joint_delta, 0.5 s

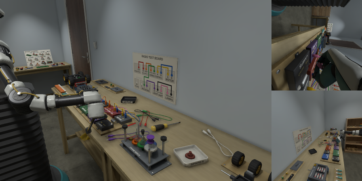R joints 15 57 68 119 -81 -149, 470 -453 65, 76 28 -58, -30 95 7, 0, tips 18 44 105, 19 52 108, 6 45 63, -10 42 56, -22 42 51. Torso joints 341. Base. Camera 81 -1365 533, 53 79 -31, 82 -56 -3

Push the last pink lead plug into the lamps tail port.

R583529566449478705501t504523482i505478483m500500501r500500500l501499500 B500500500
